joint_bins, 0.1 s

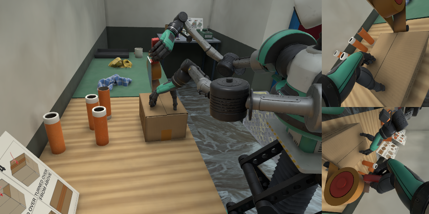R joints 46 52 2 88 87 -97 -108, 540 -397 325, 72 -1 -70, -19 96 -20, 17, tips 14 28 124, 21 58 124, 4 63 125, -12 57 120, -28 62 109. L joints 87 -14 -93 67 48 -71 70, 479 -248 148, 1 0 -100, -95 33 -1, 86, tips 15 3 125, 21 -99 125, 4 -97 124, -13 -100 122, -28 -99 105. Torso joints 286. Base. Camera 455 626 599, 4 -88 -47, -100 -7 4

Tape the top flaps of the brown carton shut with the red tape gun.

126 129 124 140 122 129 131 5 128 128 128 128 128 128 128 128 128 128 128 128 128 128 128 128 128 128 128 128 128 128 238 128 128 128 128 128 128 128 128 128 128 128 128 128 128 128 128 128 128 128
